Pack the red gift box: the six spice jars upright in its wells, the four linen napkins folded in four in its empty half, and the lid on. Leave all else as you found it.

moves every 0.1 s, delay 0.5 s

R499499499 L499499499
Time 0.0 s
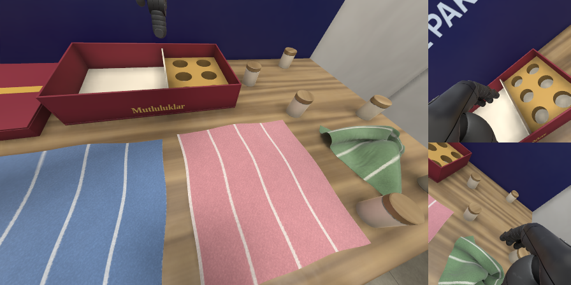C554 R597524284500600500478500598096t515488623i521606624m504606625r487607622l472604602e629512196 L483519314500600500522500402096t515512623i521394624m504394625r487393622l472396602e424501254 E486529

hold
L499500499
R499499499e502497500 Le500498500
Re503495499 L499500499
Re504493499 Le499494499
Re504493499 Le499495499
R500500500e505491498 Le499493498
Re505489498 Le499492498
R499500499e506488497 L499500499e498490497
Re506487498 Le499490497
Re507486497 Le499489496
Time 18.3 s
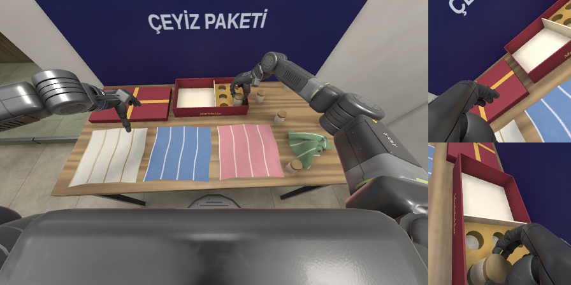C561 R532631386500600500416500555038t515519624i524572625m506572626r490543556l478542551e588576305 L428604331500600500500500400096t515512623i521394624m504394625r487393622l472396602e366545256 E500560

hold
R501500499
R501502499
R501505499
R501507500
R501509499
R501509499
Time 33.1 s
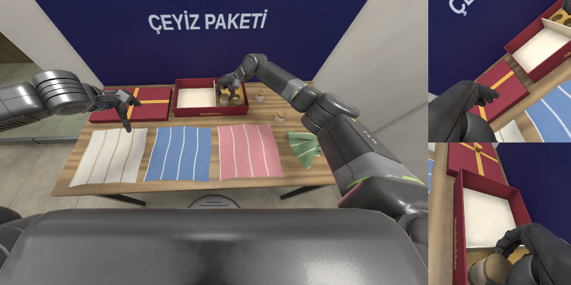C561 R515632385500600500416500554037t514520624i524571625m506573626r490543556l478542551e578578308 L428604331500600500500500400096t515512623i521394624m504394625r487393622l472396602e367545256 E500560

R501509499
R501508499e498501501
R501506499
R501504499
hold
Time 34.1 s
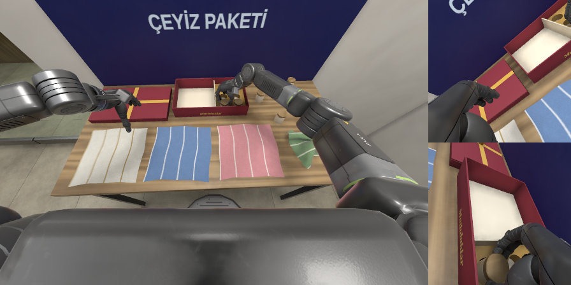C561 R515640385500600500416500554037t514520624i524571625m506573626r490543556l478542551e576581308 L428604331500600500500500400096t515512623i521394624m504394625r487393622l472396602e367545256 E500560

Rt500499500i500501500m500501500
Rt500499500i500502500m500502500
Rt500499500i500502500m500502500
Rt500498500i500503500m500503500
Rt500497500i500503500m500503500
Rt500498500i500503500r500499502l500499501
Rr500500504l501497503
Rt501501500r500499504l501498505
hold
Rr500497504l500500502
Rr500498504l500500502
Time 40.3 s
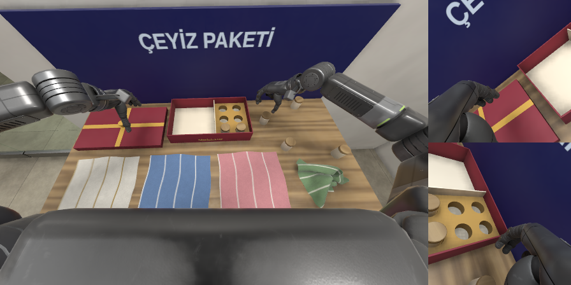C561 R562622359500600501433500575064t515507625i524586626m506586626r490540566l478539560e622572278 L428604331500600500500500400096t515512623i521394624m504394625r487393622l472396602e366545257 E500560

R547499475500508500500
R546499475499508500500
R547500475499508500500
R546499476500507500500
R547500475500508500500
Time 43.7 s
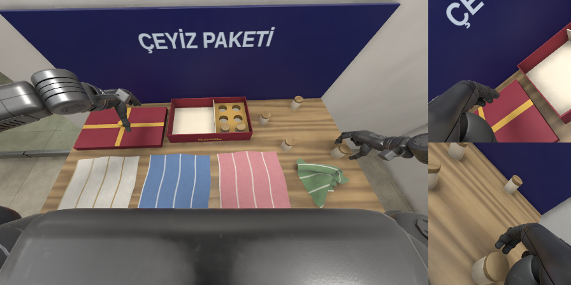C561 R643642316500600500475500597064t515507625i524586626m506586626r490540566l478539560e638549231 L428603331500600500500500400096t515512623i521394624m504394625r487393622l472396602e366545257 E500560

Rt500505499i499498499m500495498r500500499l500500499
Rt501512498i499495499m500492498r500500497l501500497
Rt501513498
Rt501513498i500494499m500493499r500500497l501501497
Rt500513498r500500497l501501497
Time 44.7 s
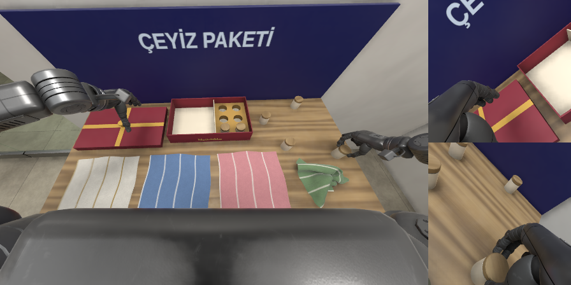C561 R643642316500600500475500597038t515519624i524572625m506573626r490540563l479540556e638549231 L428603331500600500500500400096t515512623i521394624m504394625r487393622l472396602e366545257 E500560

Rr500501498
Rt501516497l500501499
R499493500m500491498r500501499l500501499
R499486500i499493498
R499476501t501517496i499492498m500491497r500501499
R499468501r499501499
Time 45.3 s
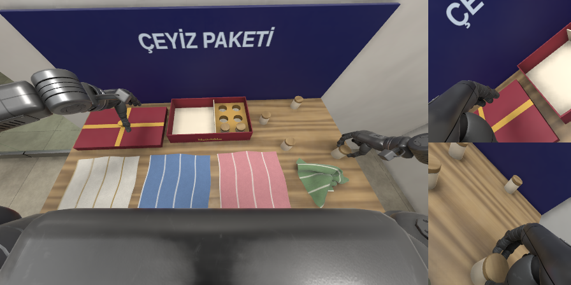C561 R643642316500600500475500597038t515519624i524572626m506572626r490540557l478541552e638549231 L428603331500600500500500400096t515512623i521394624m504394625r487393622l472396602e366545257 E500560

R499463501t501518496m500491497r499501499
R498463501r500502499
R490466505500498500500
R479470510500497500500
R466479517500495501500
R458490522500494500500
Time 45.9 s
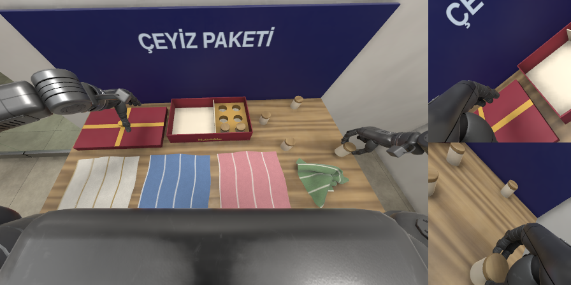C561 R643634316500600500475500597037t515519624i524572625m506572626r490542556l478542551e638546228 L428603331500600500500500400096t515512623i521394624m504394625r487393622l472396602e366545257 E500560

R452497524500492500500
R451499525500492500500
R451499525500493501500
R451499524500493500500
R451498524500493500500
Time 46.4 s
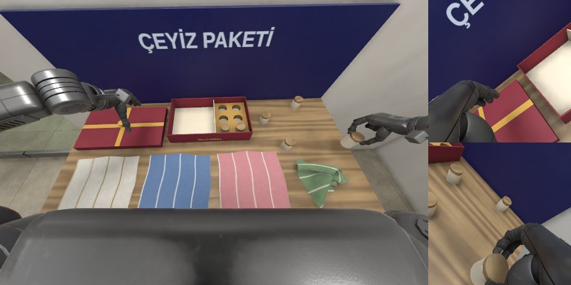C561 R636618319500600500471500596037t515520624i524572625m506572626r490543556l478542551e637543225 L428603331500600500500500400096t515512623i521394624m504394625r487393622l472396602e366545257 E500560

R451498524500493500500
R452499524500493500500
R451499524501492500500e492520537
R451499524501492500500
R451498524501493500500
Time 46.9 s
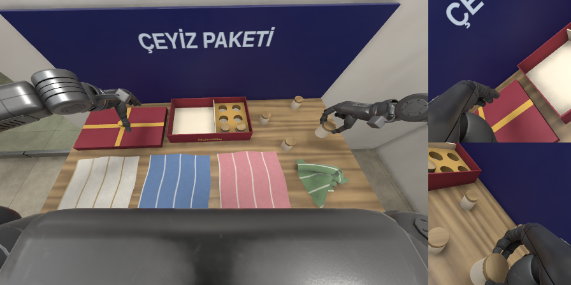C561 R612618331500600500459500591037t515520624i524572625m506572626r490543556l478542551e638551236 L428603331500600500500500400096t515512623i521394624m504394625r487393622l472396602e366545257 E500560

R452499523500493500500
R452498523500493500500
R452498524500492500500
R453499523500493500500
R452499523500493501500e474510539
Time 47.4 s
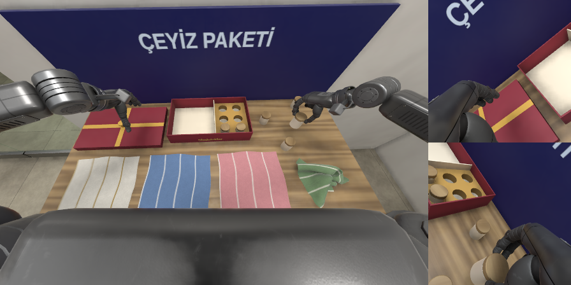C561 R588618343500600500447500585037t515520624i524572625m506572626r490543556l478542551e635562254 L428603331500600500500500400096t515512623i521394624m504394625r487393622l472396602e366545257 E500560

R452499523501493500500
R452498523501493500500
R452498522501493500500
R452498523500492500500
R453498523500492500500
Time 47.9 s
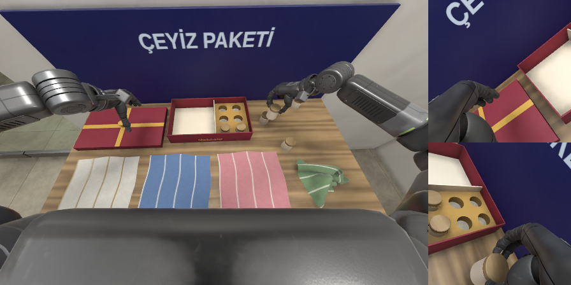C561 R564618355500600500437500578037t515520624i524572625m506572626r490543556l478542551e625571274 L428603331500600500500500400096t515512623i521394624m504394625r487393622l472396602e366545257 E500560

R452498523500493500500
R453499522501493500500
R454501521501493500500e456498525
R458505520501493501500e456499521
R469512514501495501500e465501515
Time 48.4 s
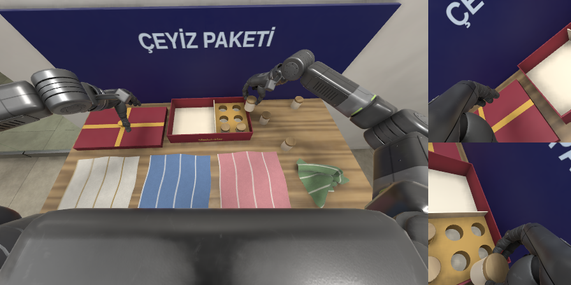C561 R540617367500600500428500569037t515520624i524572625m506572626r490543556l478542551e609574292 L428603331500600500500500400096t515512623i521394624m504394625r487393622l472396602e366545257 E500560

R484517508e479506506
R496521502
R501521499
R502519498
R501514499
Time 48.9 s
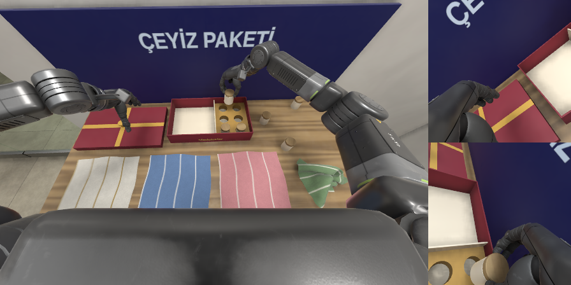C561 R515619379500600500419500558037t515520624i524572625m506572626r490543556l478542551e584575307 L428603331500600500500500400096t515512623i521394624m504394625r487393622l472396602e367545256 E500560

R500508499
hold
R501499499
R501498499500500500500
hold
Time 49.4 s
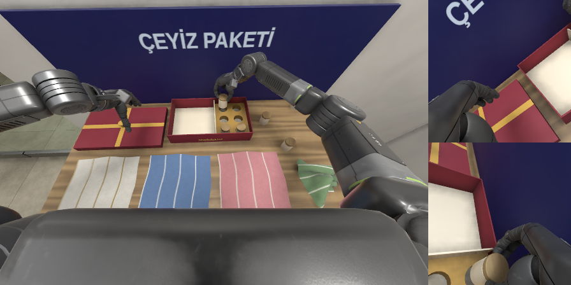C561 R512630381500600500418499558037t515520624i524572625m506572626r490543556l478542551e581580307 L428604331500600500499500400096t515512623i521394624m504394625r487393622l472396602e366545257 E500560

R501499499
R502500499
R503502499
R503505499
R503507499
R501508499
R501509499
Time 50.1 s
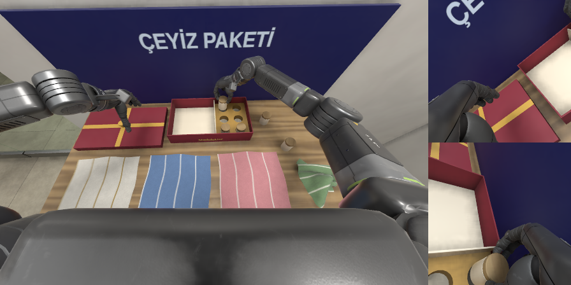C561 R512631381500600500418500558037t515520624i524572625m506572626r490543556l478542551e580580307 L428604331500600500500500400096t515512623i521394624m504394625r487393622l472396602e367545256 E500560

R500509499
R501509499
R501508499
R502507499
R501506499
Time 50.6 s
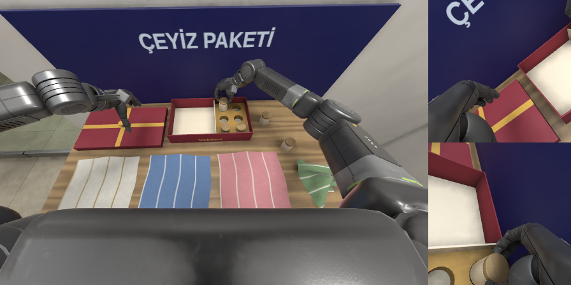C561 R513634381500600500418500558037t515520624i524572625m506572626r490543556l478542551e580582306 L428604331500600500500500400096t515512623i521394624m504394625r487393622l472396602e367545256 E500560

R501505500
hold
hold
hold
Rt500512498i500495499m500494498
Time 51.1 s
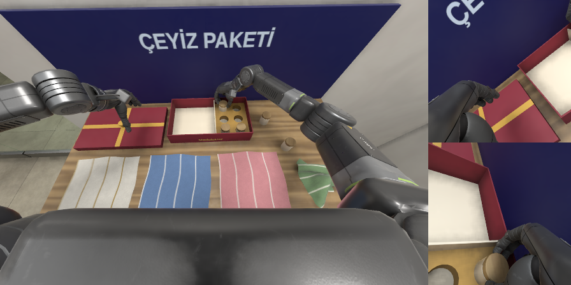C561 R513639381500600500418500558037t515520624i524572625m506572626r490543556l478542551e579584306 L428604331500600500500500400096t515512623i521394624m504394625r487393622l472396602e367545257 E500560

Rt500503500i500499500m500499500
Rt500499500i500501500m500501500
Rt500499500i500502500m500501500
Rt500498500i500502500m500502500
R501499499t500498500i500503500m500503500
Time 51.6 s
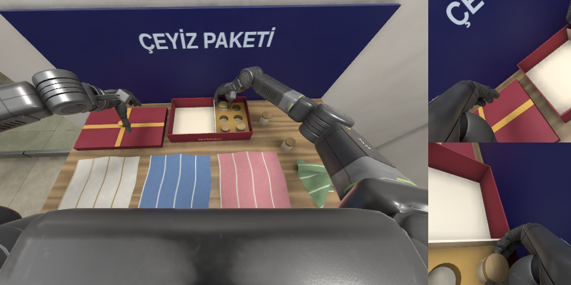C561 R513641381500600500418499558037t515520624i524572625m506572626r490543556l478542551e579585306 L428604331500600500500500400096t515512623i521394624m504394625r487393622l472396602e367545257 E500560

Rt500497500i500503500m500504500
Rt500498500m500504500
Rt500499500
Rm500503500
hold
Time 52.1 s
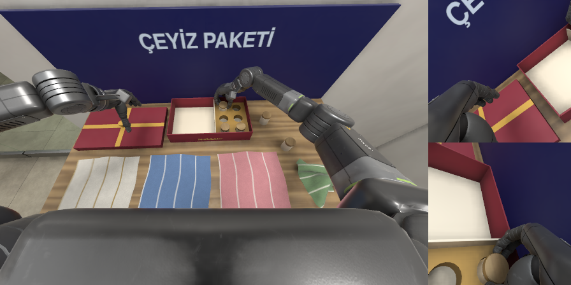C561 R513641381500600500418499558042t515517624i524574625m506574626r490543556l478542551e579585306 L428604331500600500500500400096t515512623i521394624m504394625r487393622l472396602e367545257 E500560

hold
hold
R501499499m499500500
R501496499
R501488499
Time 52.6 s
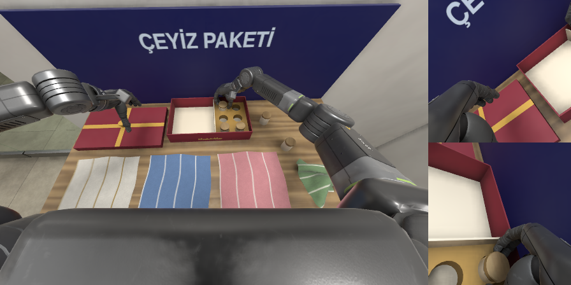C561 R513641381500600500418500558047t515515624i524577625m506578626r490543556l478542551e579585306 L428604331500600500500500400096t515512623i521394624m504394625r487393622l472396602e367545257 E500560

R501479499m500499500
R501475499
R501478499t500501500r500499502l500499501
R501486499i499501500m501500500r500498506l501498505
Rr500498504l500498504
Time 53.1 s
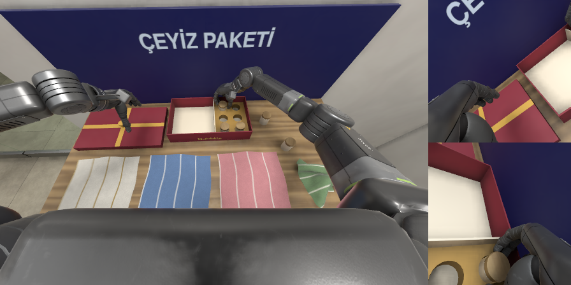C561 R513641381500600500418500558048t515515624i524577625m506579626r490543556l478542551e579584305 L428604331500600500500500400096t515512623i521394624m504394625r487393622l472396602e367545257 E500560

Rr500498507l501498504
Rl501498503
Rr500499505
Rl500500502
hold
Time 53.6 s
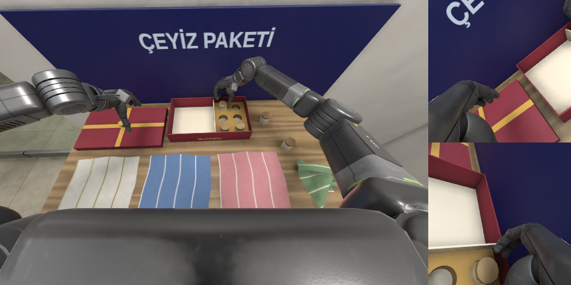C561 R513631381500600500418500558047t515515624i524577625m506578626r490542558l478541552e581581306 L428604331500600500500500400096t515512623i521394624m504394625r487393622l472396602e367545257 E500560

R502498498
Rl500501501
R502499498
hold
hold
R501497499
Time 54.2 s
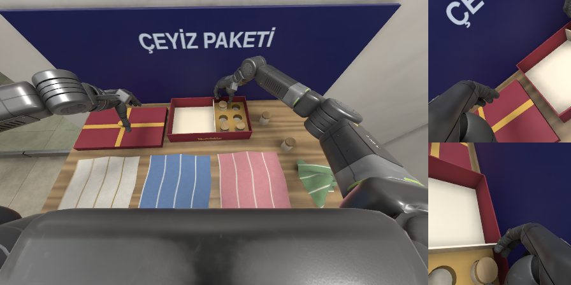C561 R513631381500600500418500558048t515515624i523578625m506578626r491540566l479538558e581581306 L428604331500600500500500400096t515512623i521394624m504394625r487393622l472396602e367545257 E500560

R501490499t500494500i500506500m500506500
R503482498t500492500i500508500m500508500e506489502
R512477491500502500500
R524478482500504500500
R536485473500506500500
R543494468500507500500
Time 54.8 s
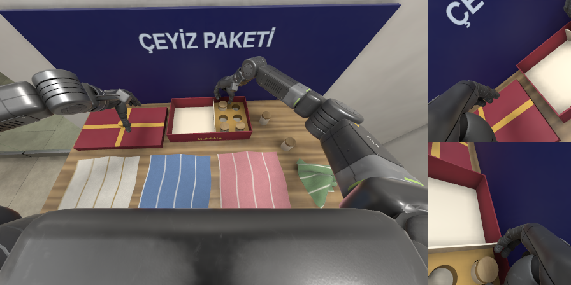C561 R513631380500600500418500558048t515515624i523578625m506578626r490540566l479539559e581581306 L428604331500600500500500400096t515512623i521394624m504394625r487393622l472396602e367545256 E500560

R546499466499507500500
R545500466499507500500
R544499467499507500500
R545499466500508500500
R545499466500508500500
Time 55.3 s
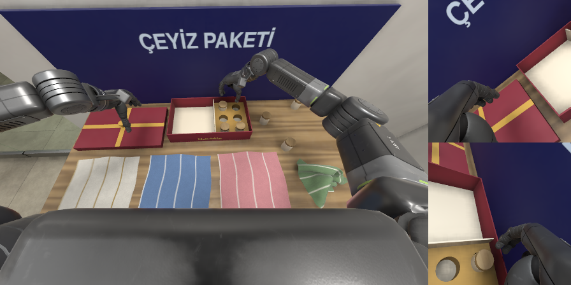C561 R521622374500600501421500561063t515508624i523586625m507586626r490540566l479539559e593577302 L428604331500600500500500400096t515512623i521394624m504394625r487393622l472396602e367545256 E500560

R546499466499507500500e536486458
R545499466499507500500e532483458
R544499467499507500500e530481455
R544499466500508500500
R544499467500507500500
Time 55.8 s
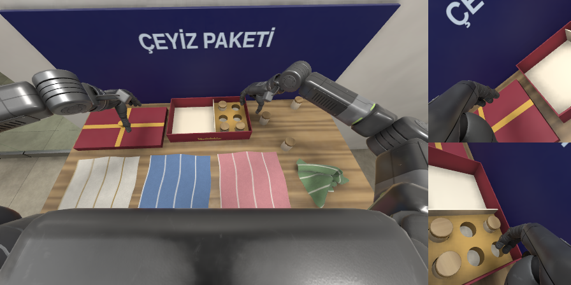C561 R544622358500600501430500571063t515508624i523586625m507586626r490540566l479539559e615576285 L428604331500600500500500400096t515512623i521394624m504394625r487393622l472396602e366545257 E500560

R545500466499507500500
R544501468499507500500
R537510473499507500500
R528520479500505500500
R515530488
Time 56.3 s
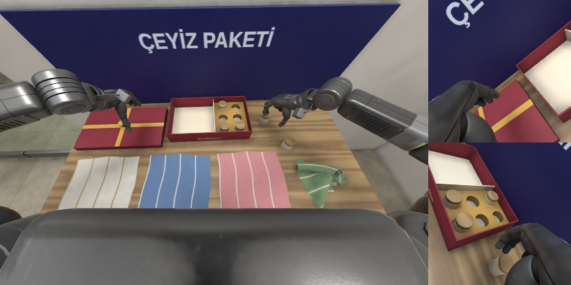C561 R566622341500600500440500580063t515508624i523586625m507586626r490540566l479539559e631568263 L428603331500600500500500400096t515512623i521394624m504394625r487393622l472396602e366545257 E500560

R506533496
R500531501
R500525501
R500518500
R500512500
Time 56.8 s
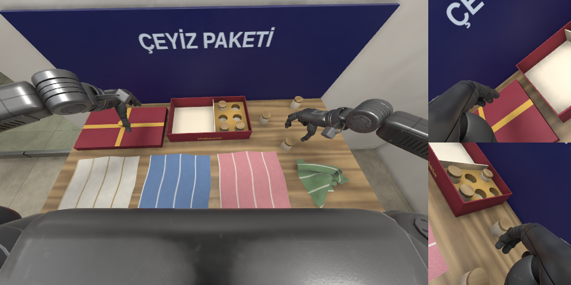C561 R585626327500600500449500586063t515508624i523586625m507586626r490540566l479539559e638556243 L428603331500600500500500400096t515512623i521394624m504394625r487393622l472396602e366545257 E500560

R499506500
hold
hold
hold
hold
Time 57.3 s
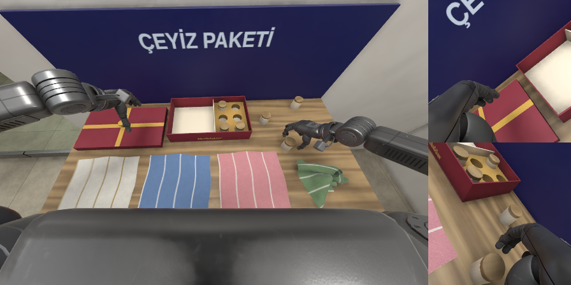C561 R587640325500600500450500586063t515508624i523586625m507586626r490540566l479539559e637560244 L428603331500600500500500400096t515512623i521394624m504394625r487393622l472396602e366545257 E500560

hold
R500500501
R500500502
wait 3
Rt500504500i500497500m500497500
Rt500509500i500492500m500491500
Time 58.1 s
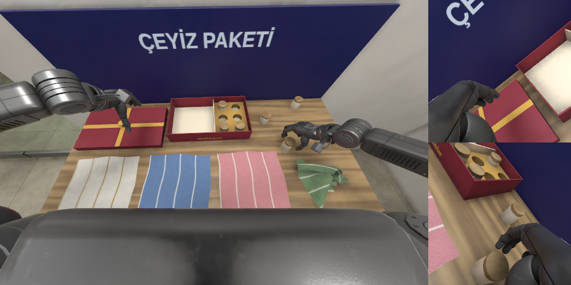C561 R587641325500600500450500586063t515508624i523586625m507586626r490540566l479539559e637561245 L428603331500600500500500400096t515512623i521394624m504394625r487393622l472396602e366545257 E500560

Rt500512500i500488500m500488500
Rt500511500i500488500m500487500
Rt500509500i500495500m500494500
Rt500498500i500498500m500499500
Rt501505499i500497500m500497499r500501499
Rt501512498i500494499m500493498r500500497l500500498
Rt501518496i499492498m499491497l501500497
